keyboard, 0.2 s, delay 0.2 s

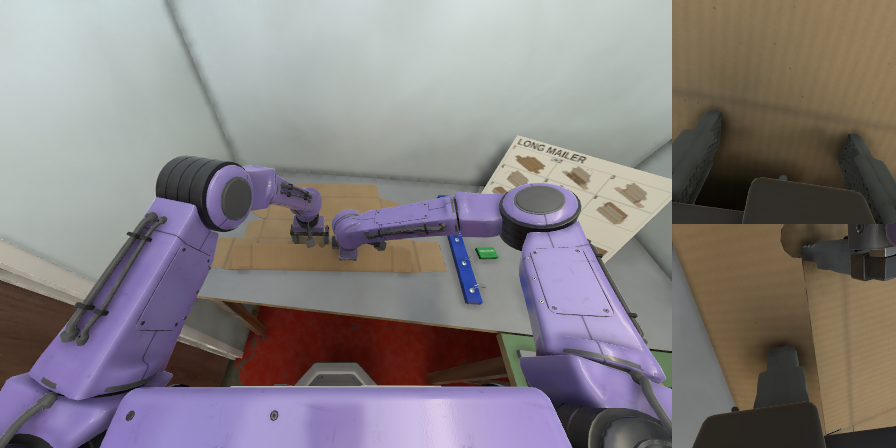R 35 633 372, 1 96 27, 2 -27 96, 0. L -86 669 431, 0 100 0, 100 0 -3, 94. Base. Head 0 53. Camera 683, 0 79 61, 100 0 0

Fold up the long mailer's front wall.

R> r3 s3 i1
